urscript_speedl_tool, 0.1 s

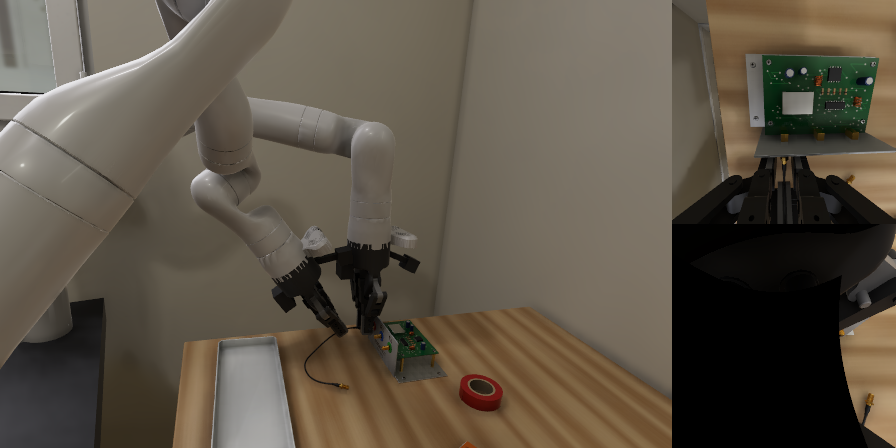R 18 372 658, 57 81 14, 24 0 -97, 1. L 71 368 674, 2 100 -7, 28 -7 -96, 16. Camera 425, 1 28 96, 100 -5 0

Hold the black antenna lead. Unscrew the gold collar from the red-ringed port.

speedl(in_tool([0.000, -0.001, 0.000, 0.00, 0.00, 0.00]), a=5) # right
rq_move(254) # right
speedl(in_tool([-0.003, 0.002, -0.005, 0.15, -0.04, 0.00]), a=5) # left
rq_move(255) # left
